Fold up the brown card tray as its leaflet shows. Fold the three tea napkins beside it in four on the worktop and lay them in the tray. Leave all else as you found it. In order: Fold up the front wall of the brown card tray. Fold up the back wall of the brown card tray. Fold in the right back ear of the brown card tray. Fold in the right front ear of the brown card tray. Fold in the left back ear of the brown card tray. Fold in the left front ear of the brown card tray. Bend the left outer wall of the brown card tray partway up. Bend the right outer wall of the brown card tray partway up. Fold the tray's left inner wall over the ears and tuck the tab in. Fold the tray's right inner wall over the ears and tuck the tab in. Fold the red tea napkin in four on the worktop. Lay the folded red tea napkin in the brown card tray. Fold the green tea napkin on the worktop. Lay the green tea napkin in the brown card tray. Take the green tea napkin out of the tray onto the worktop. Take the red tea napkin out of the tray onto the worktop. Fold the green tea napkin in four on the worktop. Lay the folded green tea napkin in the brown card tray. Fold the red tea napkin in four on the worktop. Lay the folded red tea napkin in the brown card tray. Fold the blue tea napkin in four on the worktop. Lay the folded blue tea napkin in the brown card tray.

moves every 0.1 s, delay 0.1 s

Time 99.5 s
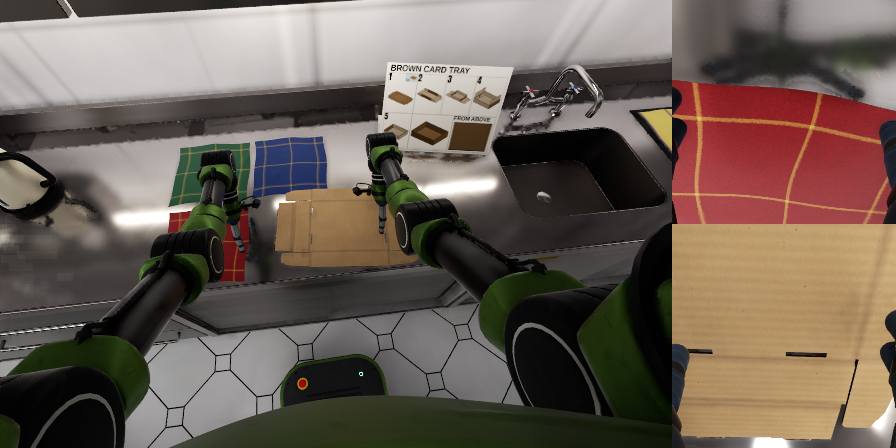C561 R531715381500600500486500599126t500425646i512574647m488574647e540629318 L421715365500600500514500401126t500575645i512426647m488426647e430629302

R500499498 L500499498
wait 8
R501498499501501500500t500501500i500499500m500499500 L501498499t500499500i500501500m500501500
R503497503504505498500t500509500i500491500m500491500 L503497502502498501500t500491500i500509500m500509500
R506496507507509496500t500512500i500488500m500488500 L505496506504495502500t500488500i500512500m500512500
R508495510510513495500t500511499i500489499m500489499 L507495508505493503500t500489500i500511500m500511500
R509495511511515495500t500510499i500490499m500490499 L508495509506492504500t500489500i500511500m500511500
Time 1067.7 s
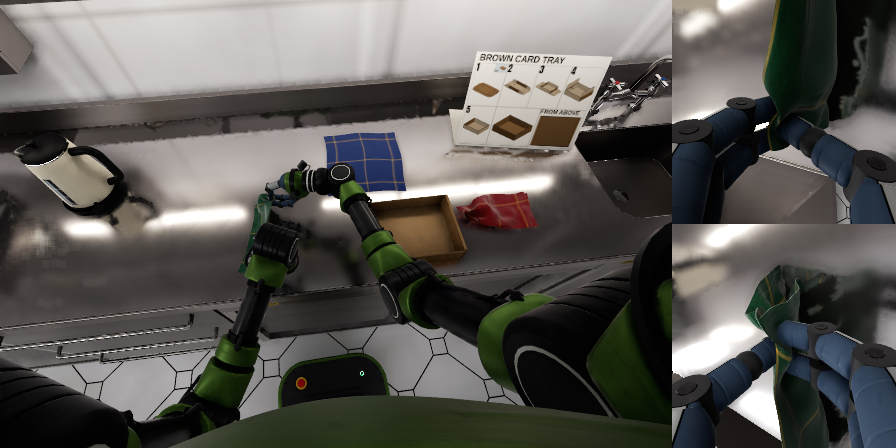C561 R455690378434575508574567491000t500491645i512505644m488505645e538646293 L448690327437574524574566491000t500504643i512492646m488493648e444656235

R505477500498501486500 L503477499505506486500
R509476500498501484500 L506476498505506484500
R513475500498501483500 L511476498506506482500
R521474499498501481500 L518475498506506480500
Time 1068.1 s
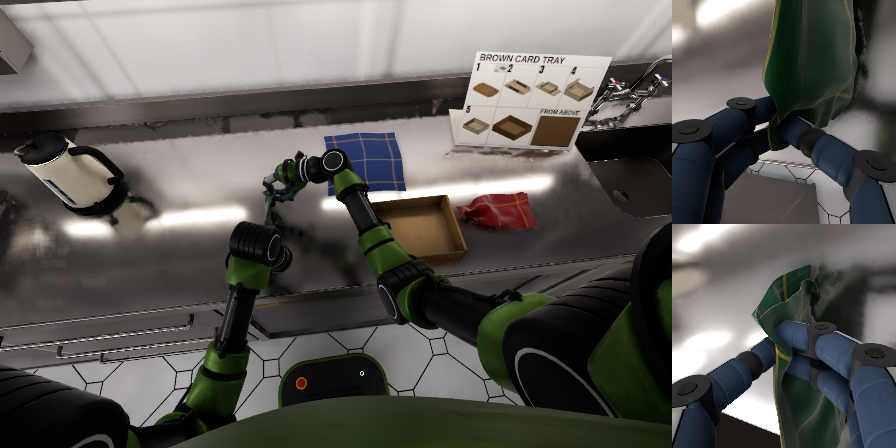C561 R457684378446584507583554489000t500491645i512505644m488505645e537646293 L450684327451581532583554489000t500504643i512492646m488493648e443656232

R528473499497502480500 L524474498507506479500
R534475498497502478500 L530476498507506478500
R538477498496502478500 L534478497506505477500
R539482497496502478500 L536483497504504477500
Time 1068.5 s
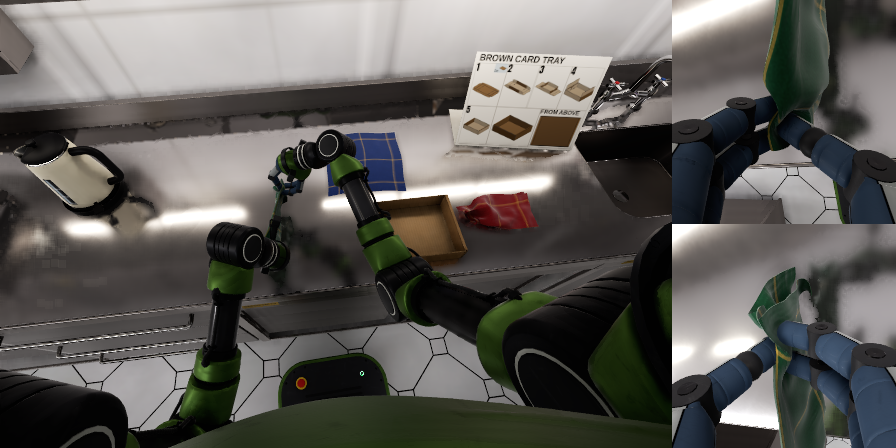C561 R466676377465594505593535486000t500491645i512505644m488505645e536645294 L458676327473587540593535486000t500504643i512492646m488493648e443656229

R540486497496502478500 L536487497502503477500
R539492496497502479500 L535492496501502479500
R537496496497502480500 L534496495500502480500
R536498494497501482500 L533499494499502482500
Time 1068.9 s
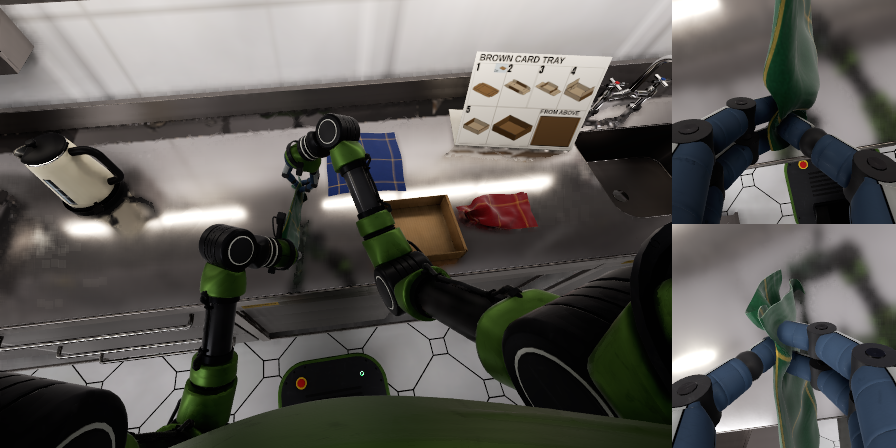C561 R478672377487599502598513483000t500491645i512505644m488505645e535644296 L469673326495590543598513484000t500504643i512492646m488493648e443655227

R534499493497501483500t500508497 L532500493498502482500
R533500493497501484500 L531501492498501483500
R532501492497501484500 L530501492498501484500
R531502492497501485500 L529502492498501486500
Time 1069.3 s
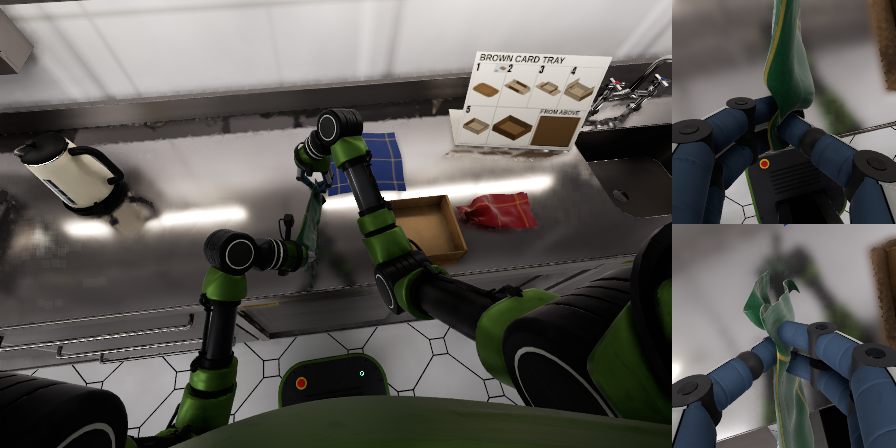C561 R489672375506600499598494482000t500492645i512505644m488505645e535643297 L479673324513590541598494482000t500504643i512492646m488493648e443655225

R530502492497501486500t500508496 L528502492498501487500
R528503492498501488500 L527503491498501488500
R527503492498501489500 L525504491498501488500
R526504492498501489500 L524504492498501489500
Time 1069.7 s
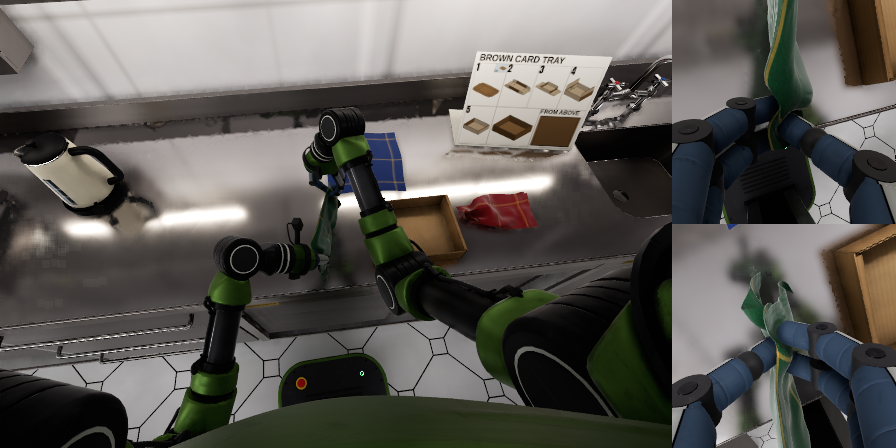C561 R498673373520598496596480481000t500492645i512505644m488506645e536644297 L488674322526588539596480482000t500504643i512492646m488493648e442655223

R524504492498501490500 L523504492498501490500
R517503494 L517503494499501493500
R510502496499500496500
R504500498
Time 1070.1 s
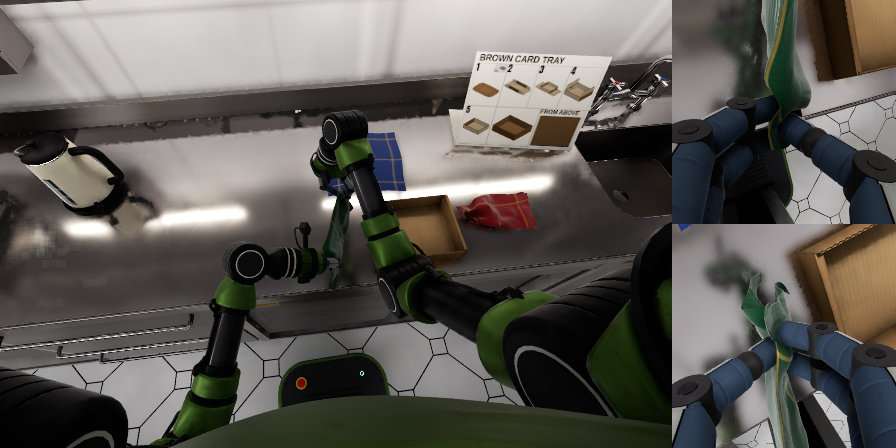C561 R505675371529595493593470481000t500492645i512505644m488506645e537645295 L495675320535586537594470481000t500504643i512492646m488493648e441655222

hold
hold
hold
hold
